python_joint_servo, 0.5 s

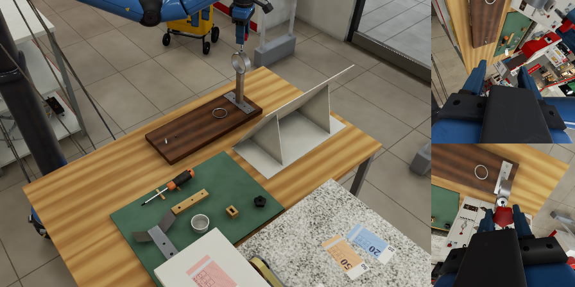R joints 7 52 60 0 -112 -145, 692 -289 328, 0 0 -100, 67 75 0, 37. L joints -19 45 61 52 -100 46, 585 -146 341, -26 -73 -63, 35 -68 65, 62. Torso joints 844. Base. Camera 195 -1420 1073, 23 66 -72, 94 -34 -1
right.servo_j([0.119, 0.914, 1.044, -0.001, -1.961, -2.532])
right.gripper.move(0.037)
left.servo_j([-0.338, 0.783, 1.073, 0.914, -1.753, 0.810])
left.gripper.move(0.062)
torso.move(0.844)
base.move(0.000, 0.000, 0.000)

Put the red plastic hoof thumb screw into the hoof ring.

right.servo_j([0.119, 0.891, 1.067, -0.003, -1.952, -2.533])
right.gripper.move(0.027)
left.servo_j([-0.338, 0.782, 1.075, 0.914, -1.753, 0.811])
